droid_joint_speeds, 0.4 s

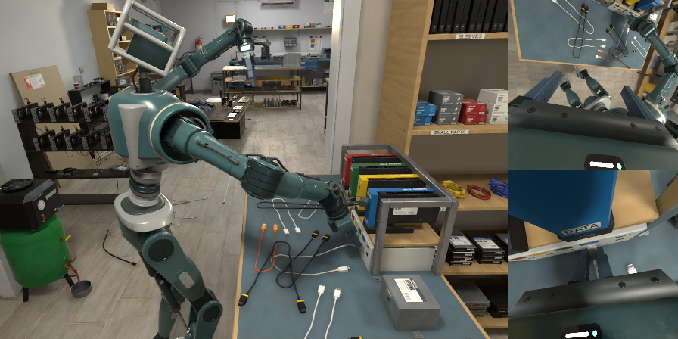R joints 54 79 -81 91 50 -46 67, 469 -546 876, 43 -29 -86, -57 -82 0, 15. L joints 115 19 -75 70 -55 99 -153, 453 10 1330, -9 -43 -90, -59 -71 40, 110. Torso joints 461. Base. Camera -287 -1109 1514, 51 77 -39, 83 -56 -3

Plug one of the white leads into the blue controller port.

[0.00, 0.00, 0.00, 0.00, 0.01, 0.01, -0.01, 0.78, 0.00, 0.00, 0.00, 0.00, 0.00, 0.00, 0.00, 0.00, 0.000, 0.000, 0.000, 0.000]
